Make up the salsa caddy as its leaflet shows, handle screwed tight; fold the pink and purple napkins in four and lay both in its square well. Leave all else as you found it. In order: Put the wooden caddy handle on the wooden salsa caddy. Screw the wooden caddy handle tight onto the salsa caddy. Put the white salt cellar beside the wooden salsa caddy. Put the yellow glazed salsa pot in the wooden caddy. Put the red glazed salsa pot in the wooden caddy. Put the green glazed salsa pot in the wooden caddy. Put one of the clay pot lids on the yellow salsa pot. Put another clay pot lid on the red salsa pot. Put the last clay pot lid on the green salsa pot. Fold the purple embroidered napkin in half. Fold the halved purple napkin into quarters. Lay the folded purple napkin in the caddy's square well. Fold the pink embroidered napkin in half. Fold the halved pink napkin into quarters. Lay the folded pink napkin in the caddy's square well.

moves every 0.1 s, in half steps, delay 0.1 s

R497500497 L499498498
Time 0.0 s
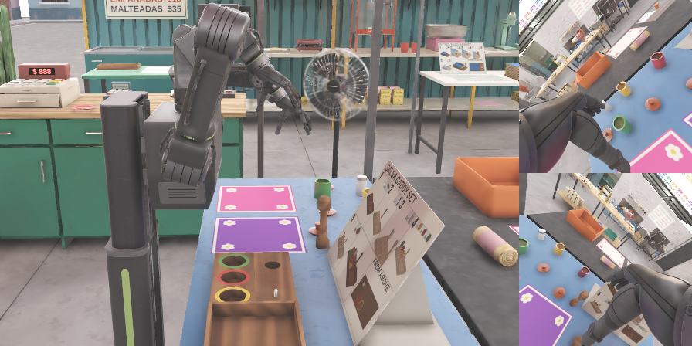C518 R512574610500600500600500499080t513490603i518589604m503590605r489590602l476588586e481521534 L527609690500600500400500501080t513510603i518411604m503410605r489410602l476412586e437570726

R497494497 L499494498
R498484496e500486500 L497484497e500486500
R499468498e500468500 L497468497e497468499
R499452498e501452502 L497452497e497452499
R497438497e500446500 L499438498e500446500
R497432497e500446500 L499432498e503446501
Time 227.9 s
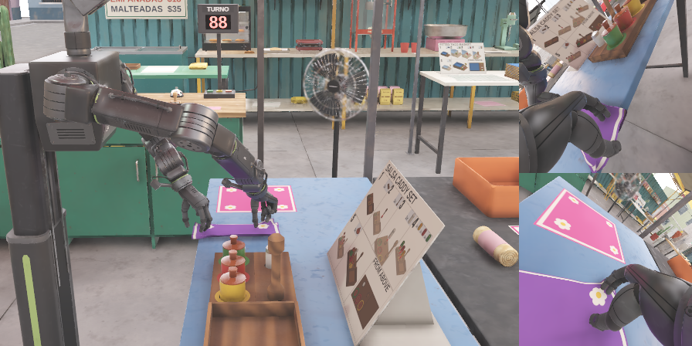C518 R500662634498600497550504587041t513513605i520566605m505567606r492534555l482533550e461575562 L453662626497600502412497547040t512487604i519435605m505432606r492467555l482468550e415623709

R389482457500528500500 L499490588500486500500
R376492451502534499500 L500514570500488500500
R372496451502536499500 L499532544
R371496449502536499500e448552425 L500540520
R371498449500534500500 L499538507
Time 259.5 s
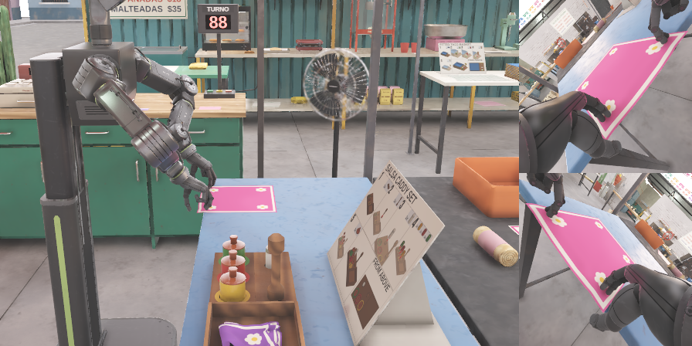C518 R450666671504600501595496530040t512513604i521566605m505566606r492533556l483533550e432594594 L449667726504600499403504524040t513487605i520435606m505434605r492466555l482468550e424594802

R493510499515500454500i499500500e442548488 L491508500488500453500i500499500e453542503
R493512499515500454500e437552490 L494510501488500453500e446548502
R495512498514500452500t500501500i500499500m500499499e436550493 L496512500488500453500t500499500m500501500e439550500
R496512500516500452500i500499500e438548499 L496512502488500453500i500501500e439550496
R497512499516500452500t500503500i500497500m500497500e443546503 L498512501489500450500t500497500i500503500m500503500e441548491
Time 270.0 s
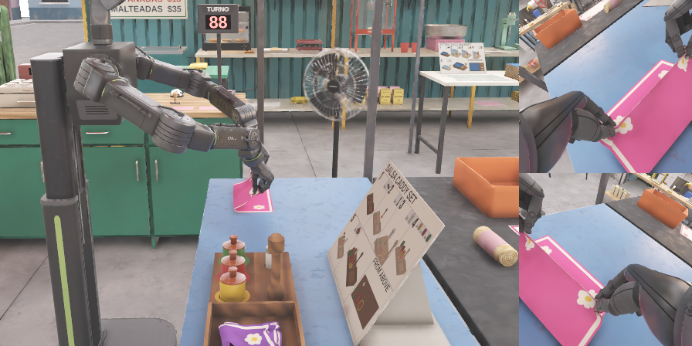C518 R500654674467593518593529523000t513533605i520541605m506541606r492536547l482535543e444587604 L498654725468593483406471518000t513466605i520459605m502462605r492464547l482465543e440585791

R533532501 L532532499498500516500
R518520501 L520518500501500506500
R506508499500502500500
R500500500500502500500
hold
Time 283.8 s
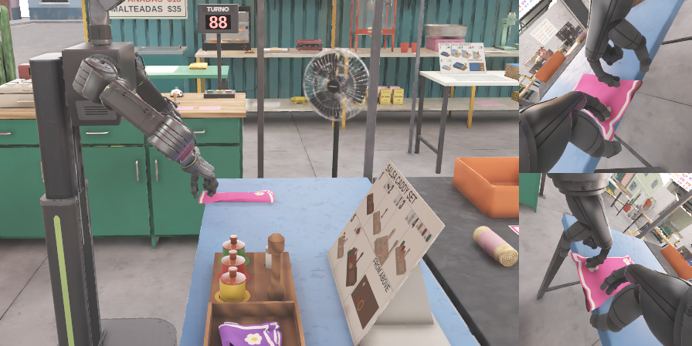C518 R453663688497600498581503558040t512513604i520566605m506566605r492534556l483533550e442592604 L451666712498600501408497540040t512487605i520435605m505434605r492466555l482467550e409616793

Li500499500
hold
R493504499 L494504501m501500501
R490504498 L491504500
R488504497 L487504501
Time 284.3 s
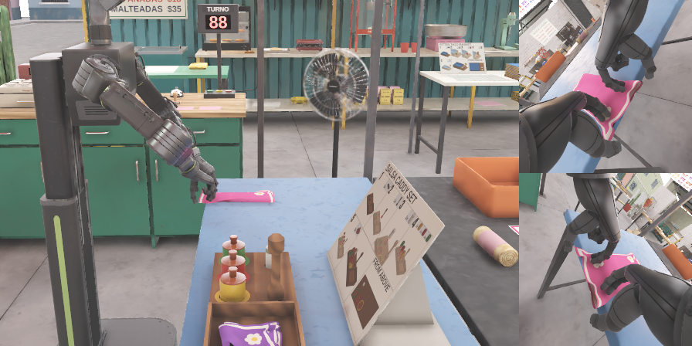C518 R452666688497600498581503558040t512513604i520565605m506566605r492534556l483533550e441595605 L451666712498600501408498540040t512487605i520434605m505434605r492466555l482467550e409616794

R488504497501500497500i499500501 L487504501500500500500
R490502498506500493500 L489502500497500493500
R490502498511500484500 L492502501493500483500
R492504497517500475500m499499501 L492504501488500472500
R491506495523500468500e453530472 L493506503484500463500m499500500
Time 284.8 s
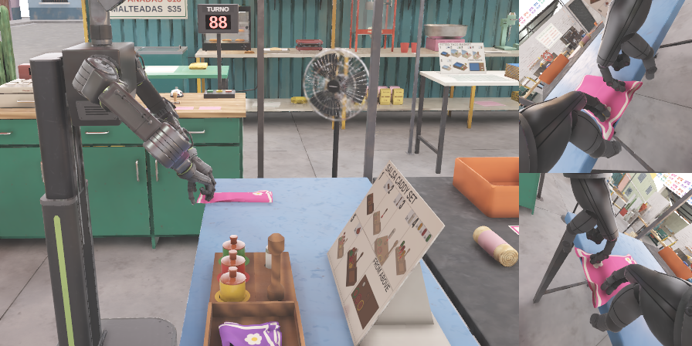C518 R451666688503600502581496558040t512513604i519566606m506566605r492534556l483533550e438597603 L450666712503600499408504539040t512487605i520434605m506434606r492466555l482467550e406616794

R493508494527500462500e446534471 L492508501483500457500
R494510496529500461500i501500500e444536476 L492510501482500453500
R494512496529500461500m501500499e444538481 L492512501482500453500
R495512498529500461500t500501500i500499499m501499499e446538486 L494512501480500454500t500498500i500501500m500501500
R497514499528500459500e449538494 L496512500480502454500t501493499i500503500m500504499r500500499l500500499
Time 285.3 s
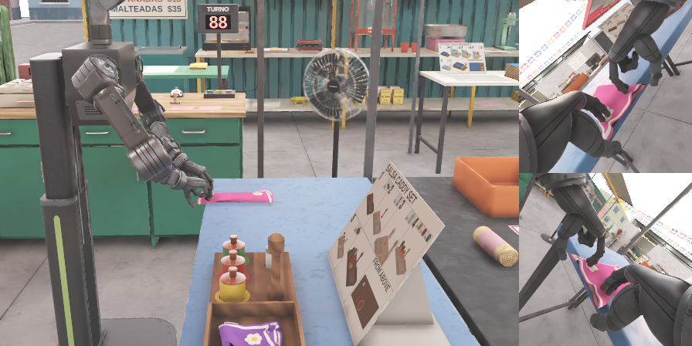C518 R451668688529594520576465554039t512513604i520566606m505565605r492534556l483533550e428604598 L450668712533593486414536537040t512487605i520434605m505434606r492466555l482467550e394618797

R498512501530500459500i500499500e457536501 L497512499481502456500t500496500i500504500m500503500r500500501l500500501
R499510503530500459500t501505500i500497500m500498500r500500499 L499512498483500455500t500496500i500502500m500502500r499500500l500501500
R499508503526498465500t500500501i500499500m500499500 L501508497483500461500t500501500i500501500r500500501l500500501
R500502504518498477500t500504500i500496500m500495500 L501502497488500472500t500499500i500501500m500501500
R502498504t500504500i500496500 L503496497t500495499i500503499m500503499r500500499l500500499
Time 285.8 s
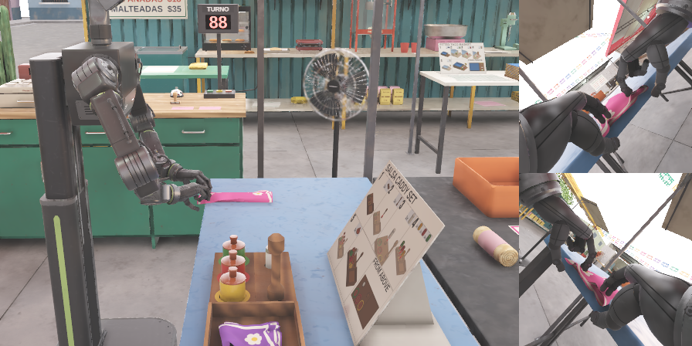C518 R452670689552577537563436545035t512516605i520563605m506563605r492534555l483533550e419611598 L451670712559577475429564530032t513483604i520437605m505438605r492466556l482467550e384621795

R504494505t500505500i500496500m500495500 L503494497t500497500i500504500m500504500r499500500l500500499
R504494505t500504500i500495500m500495500 L503494497t500496500i500504500m500505500r499500500l501500500
R503492503t500504500i500496500m500495500 L504494498i500504500r500500501l500500501
R502492504t500504500i500495500m500495500 L504494498t500497500i500504500m500505500
R503492503t500504500i500495500m500495500 L506494498t500497500i500504500m500505500
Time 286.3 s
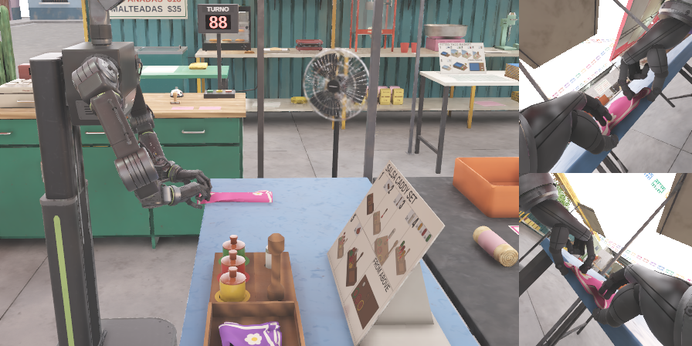C518 R453669690554574539560433543021t513522604i520556605m506555605r492534555l483533550e419612599 L452669711561574473432567529022t513478604i520443605m505443605r491466556l482467550e384622794

R503492503t500504500i500495500m500495500 L506492498t500497500i500504500m500505500
R504492505t500504500i500495500m500496500 L506490498t500497500i500504500m500505500
R503490503t500504500i500495500m500495500 L504490498t500497500i500504500m500505500
R504490505t500504500i500495500m500495500 L504490498t500496500i500504500m500505500r500500499
R503490503t500505500i500495500m500495500 L503490497t500496500i500505500m500505500
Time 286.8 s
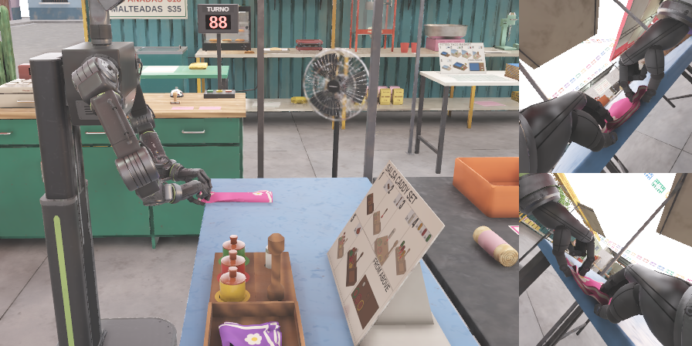C518 R454667690554574539561433543007t513528604i520548605m506548605r492534555l483533550e420611599 L453667711561574474432567529010t513473604i520449605m505451605r492466556l482467550e384622794

Rt500505500i500495500m500495500 Lt500496500i500505500m500505500
R501492502t499500500i500494500m500495500 L502490499t500496500i500505500m500505500
R505480502500500504500i500494499m500495500 L506478499500500504500t499496500i500505500m500505500
R512462502498500512500t500505499i500498499m500499499 L513462499500500511500t499496500i500505500m500505500
R520440500499500518500t500511497i499498499m499498498l500500499 L522440499499500518500t499500500i500505499e532480523
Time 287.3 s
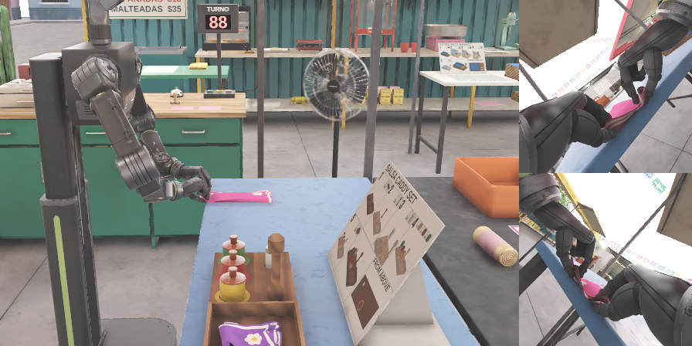C518 R455665691553575539561434543000t513528605i520540605m506540606r492534555l483533550e420611598 L454665710561575474431566529000t513469605i520456606m505458606r492466555l482467550e385621794

R529424501500500524500t501513497i499498499m499497498r500500498l500500498 L529424501500500524500t500497499m500502499
R536412502500500530500t500508498i499497499m499497499e539438474 L536412502500500530500t500491498i499503499m500504498l500500499
R540406502499500533500i499497499m500497499r500500497l500500498e548428479 L539406500500502535500t501486496i498504498m500506496r500500498l501500498
R545404502498500536500t501508498l500500498e551420482 L544406501498502536500t501484495i498506498m499508496
R546404502498500536500t501510497i498496499m500496498r500500498e553414486 L544406501499502538500r500500497l501500498
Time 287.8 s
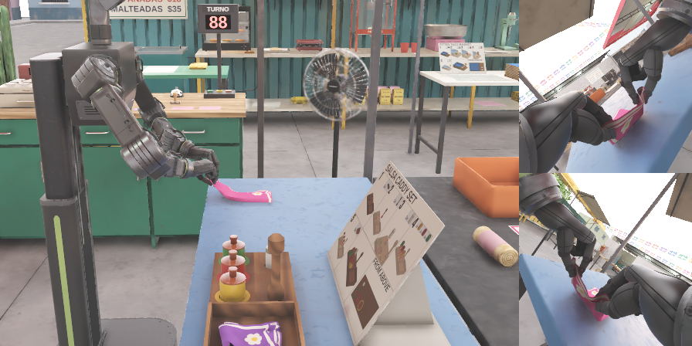C518 R461649691538584539573447543000t513531605i520542605m505542606r492533552l482533547e426601593 L461649711545585474419552529000t513469605i520458605m506458607r492466554l482467549e394616799

R546402502498500536500t501508497i499496499r500500498l500501498e552406490 L544404501499502538500l501500498
R544400501500500535500r499501498e550400494 L544398501498502536500r500500498
R542394501499500533500t500509497 L541394500499502533500m500507496r500500498l500500498
R540390502500500530500t501511497i499496498m499495498l500501499 L539388500498500531500r500500498l500500498
R538384501499498529500t501513496i498495498r500501499l500501499 L537384499499500529500t500485494i497507497r500500498
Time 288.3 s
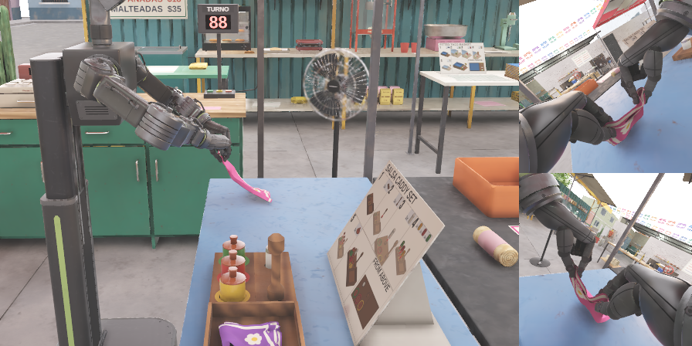C518 R471629691516591538584467543000t513531605i520541605m505541605r491534550l482534545e436582591 L471629711523594473409530529000t514468605i521459605m506460606r492466551l482467546e413605801

R535380500500500524500t501514496m499494497r500501498l500501499e523388503 L535380500500500524500m498508496r500500498l500500498
R531376502498500520500t501515495i498495498l500501499 L530378500500502520500r500499498l500499498e578412494
R529376502499500518500t501516495l500500499 L528376499499502518500e574388500
R527376501499500518500t501512496i499496498m500495497r500501499l500500499 L527376501501502517500r500499499e568366505
R527376501501500517500t501509497i499497499m501497498 L527376501500500515500r500499499l500499499e554356505
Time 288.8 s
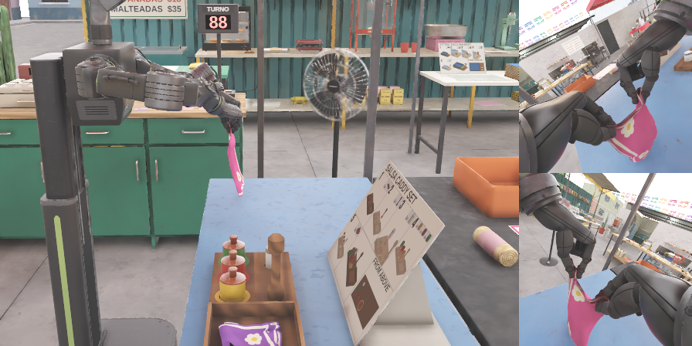C518 R478604691501593538588481544000t512531605i520541605m504541606r491535548l481535544e441559591 L477604710507596472406515529000t513468605i520458605m504461606r492466548l482466544e429590800

R526378500500500515500r500500501l501500501 L527378501500500515500e540358502
R524386500499500513500 L524386500499500513500e526370500
R518410501500500511500l501499502 L520408500498500512500r499499499l500499500e516396497
R512436502500500509500r500500501e501476508 L513434501500500509500e507426497
Re501488506 L507464501e506460498
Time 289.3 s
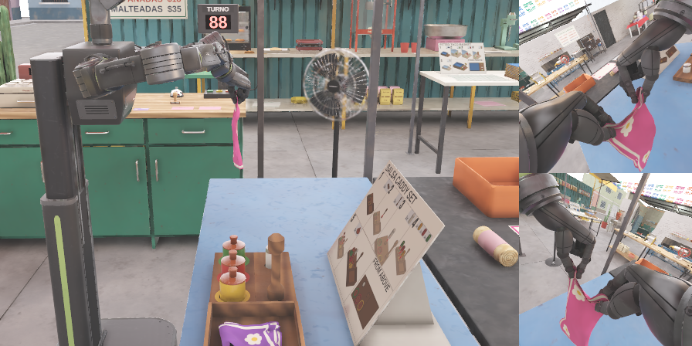C518 R483582691492592538589490543000t513531605i520541605m506542605r492535549l482534545e440543593 L482582711497596473405506529000t513468605i520458605m504461606r491464547l482465543e438562800

Le503484497
hold
R498498501
hold
hold
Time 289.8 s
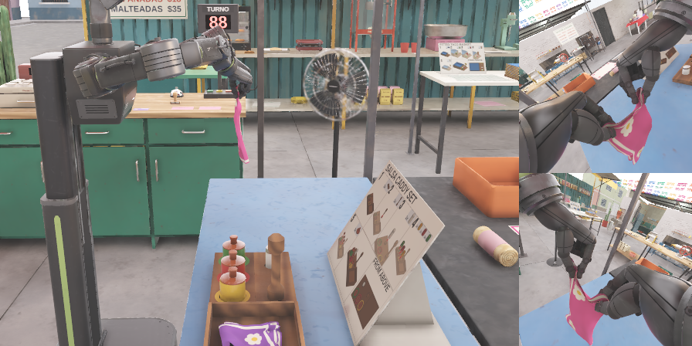C518 R484579692491592538590491544000t513531605i520541605m506542605r492535550l482534545e440541594 L483579711496596473404504529000t513468605i520458605m504461606r491464547l481465543e438557799

hold
hold
hold
hold
hold
hold
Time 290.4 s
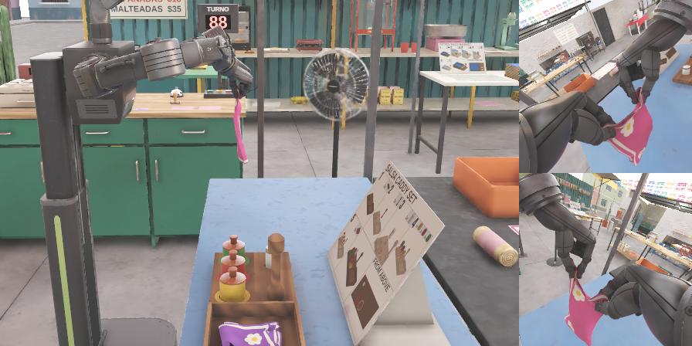C518 R484579692491592538590491544000t513531605i520541605m506542605r492535550l482534545e440541594 L483579711496596472404504529000t513468605i520458605m504461606r491464547l481465543e438557799

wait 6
B500497500
B500492500
B500486500
B500481500
B501475499
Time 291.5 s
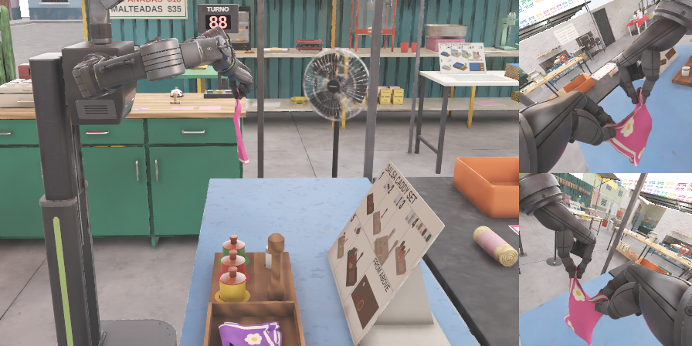C518 R484579688491592537590492544000t513531605i520541605m506542605r492535550l482534545e440541591 L483579708496596472404504529000t513468605i520458605m504461606r491464547l481465543e438557796

B501469499
B501464499
B500459499
B500454499
B501450499
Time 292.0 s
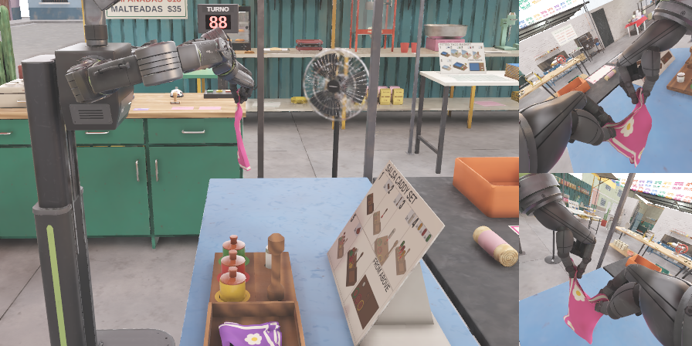C518 R485579670491592537590492543000t513531605i520541605m506542605r492535550l482534545e441541574 L485579689496596472405504530000t513468605i520458605m504461606r491464547l481465543e440557779

B501446499
B501442499
B501439499
B501436499
L497498497 B501434499
